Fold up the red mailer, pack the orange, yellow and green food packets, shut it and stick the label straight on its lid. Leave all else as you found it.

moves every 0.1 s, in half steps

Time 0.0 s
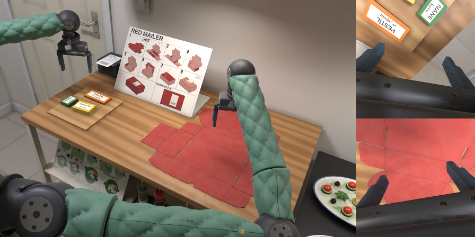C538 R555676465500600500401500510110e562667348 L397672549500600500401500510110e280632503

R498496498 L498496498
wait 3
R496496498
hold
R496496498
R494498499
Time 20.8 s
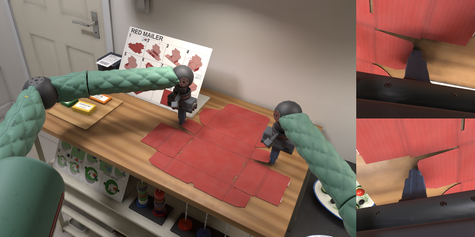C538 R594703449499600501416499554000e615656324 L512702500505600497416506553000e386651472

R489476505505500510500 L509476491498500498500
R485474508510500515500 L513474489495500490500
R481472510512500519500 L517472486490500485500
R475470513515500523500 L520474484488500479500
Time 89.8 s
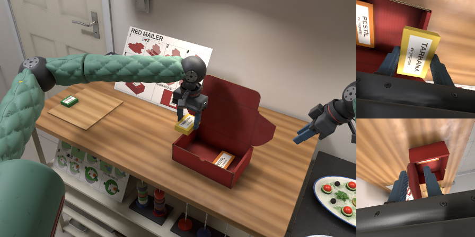C538 R596652425458586528445500417030e622635286 L519674462500600500417500555055e390630468

L589516452e602506493
L557522470
L530526483
L509516493
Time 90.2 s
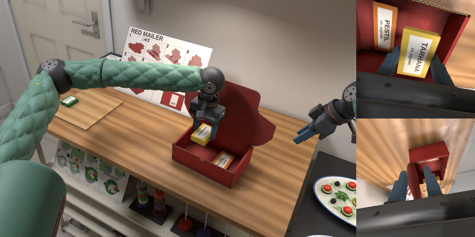C538 R596652425458586528445500417030e622635287 L530680456500600500417500556055e404631467

L500504498
hold
hold
hold
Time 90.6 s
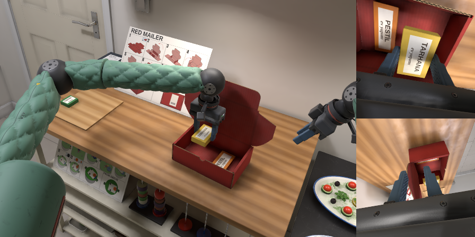C538 R596652424458586528445500417030e622635286 L530680456500600500417500556055e404632467

hold
hold
L492498501
hold
hold
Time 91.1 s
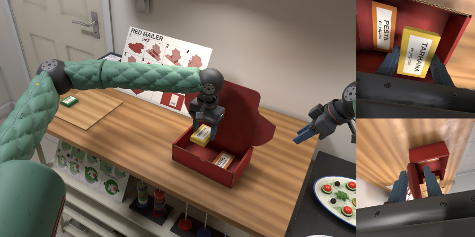C538 R596652425458586528445500417030e622635287 L530680457500600500417500556055e403632467

L498496500
hold
L498502498
L498528498
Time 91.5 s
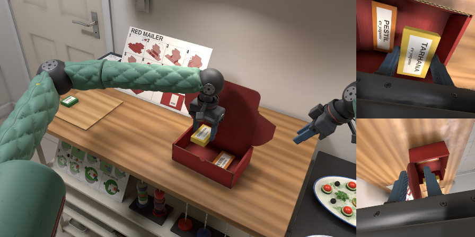C538 R596652424458586528445500417030e622635286 L530681457500600500417500556055e404632467

L496558498
L496578500
L498578500e513544507
L498564500e513534505
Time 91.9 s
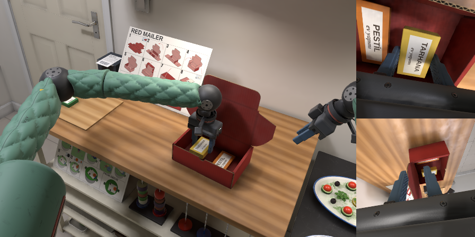C538 R596652425458587528445500417030e622636287 L530697457500600500417500556055e404640469

L498546498
L498524496
L498506498500500500512
L498496500
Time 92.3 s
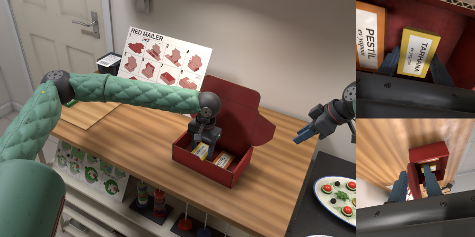C538 R596652424458586528445500417030e622635286 L530702457500600500417500556065e404643469

hold
hold
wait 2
L498452498
L494406501e507466493
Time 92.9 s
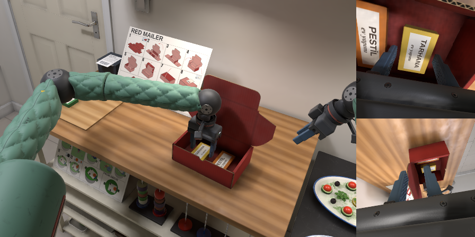C538 R596652425458586528445500417030e622635286 L530696457500600500417500556067e404642469

L479372508e491446491
L454374519e469452493
L416408541e432472499
L382450559500500500507e398498505
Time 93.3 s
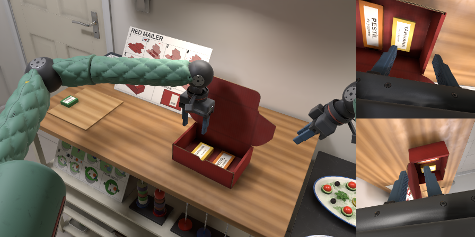C538 R596652424458586528445500417030e622635287 L518675462500600500417500556067e395631468

L363484569e380516505
L361494570e381522501
L363498569e383522495
L366500567e390524490
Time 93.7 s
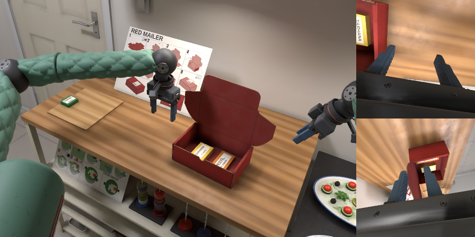C538 R596652425458586528445500417030e622635286 L490674477500600500417500556074e367633468

L365502569e392530486
L365502571500498500500e397528481
L365502571e401526477
L367500571e409524474
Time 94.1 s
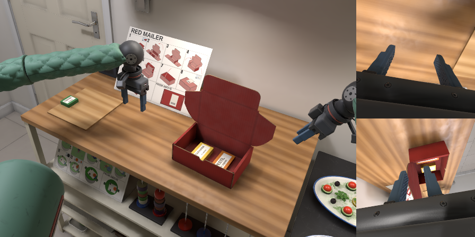C538 R596652425458586528445500417030e622636286 L462675492501600500417501555074e343638463

L367500571e414524471
L363502573e418526469
L365500571500498502500e428524470
L369500569e436524471
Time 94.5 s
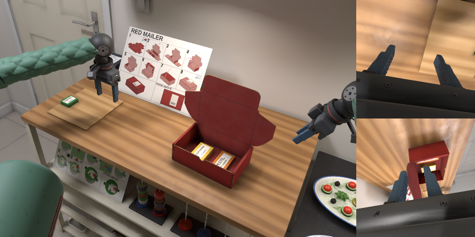C538 R595652425458587528445500417030e622636286 L434675507500600500416500554074e323643455

L367500571e440522470
L369504571e449518471
L369510571e453522473
L376520566e461520476
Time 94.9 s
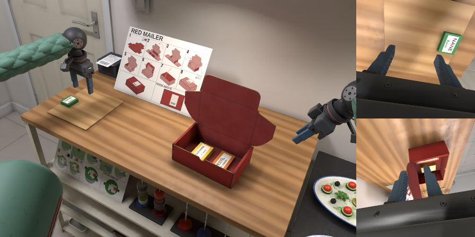C538 R595652425458587528445500417030e622636287 L407678522500600500416500554074e309648447

L391530556
L412536546
L439532533
L460526520
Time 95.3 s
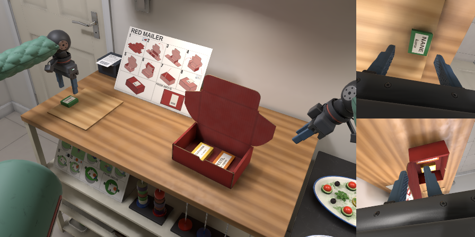C538 R595652425458587528445500417030e622636287 L390685531500600500416500554074e302652442

L481510508
L492502501500498500500
hold
hold
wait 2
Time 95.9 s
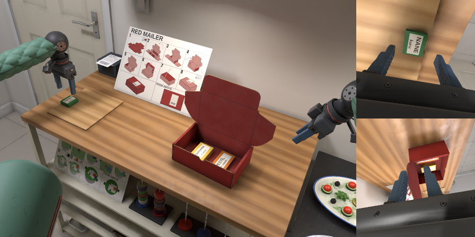C538 R595652425458587528445500417030e622636287 L388686532500600500416500554074e301652442

L506494495
L507494493
hold
hold
